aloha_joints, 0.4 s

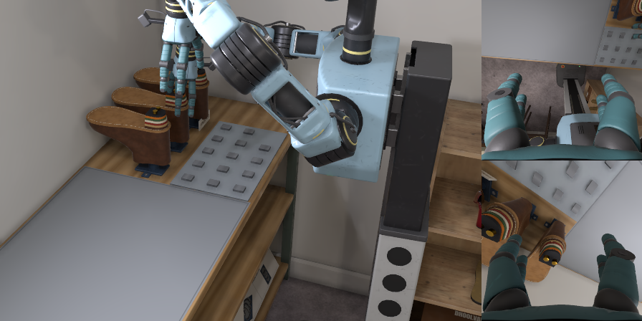R joints 67 40 -56 95 -112 102 106, 536 -196 237, 15 3 -99, -50 87 -5, 112, tips 19 -66 131, 19 66 131, -19 66 131, -19 -66 131. L joints 149 33 -116 94 -42 99 -37, 404 139 485, 0 0 -100, 0 -100 0, 112, tips 19 66 131, 19 -66 131, -19 -66 131, -19 66 131. Torso joints 713. Base. Camera -43 1357 1088, 21 -82 -54, -97 -26 2
[2.608, 0.577, -2.025, 1.633, -0.736, 1.725, -0.651, 1.00, 0.019, 0.066, 0.131, 0.019, -0.066, 0.131, -0.019, -0.066, 0.131, -0.019, 0.066, 0.131, 1.170, 0.704, -0.976, 1.664, -1.951, 1.782, 1.842, 1.00, 0.019, -0.066, 0.131, 0.019, 0.066, 0.131, -0.019, 0.066, 0.131, -0.019, -0.066, 0.131, 0.713, 0.000, 0.000, 0.000]

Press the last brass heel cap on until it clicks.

[2.607, 0.576, -2.025, 1.633, -0.737, 1.724, -0.651, 1.00, 0.019, 0.066, 0.131, 0.019, -0.066, 0.131, -0.019, -0.066, 0.131, -0.019, 0.066, 0.131, 1.032, 0.910, -0.898, 1.993, -1.957, 1.750, 2.225, 1.00, 0.018, -0.067, 0.131, 0.019, 0.066, 0.131, -0.019, 0.065, 0.131, -0.019, -0.066, 0.131, 0.713, 0.000, 0.000, 0.000]
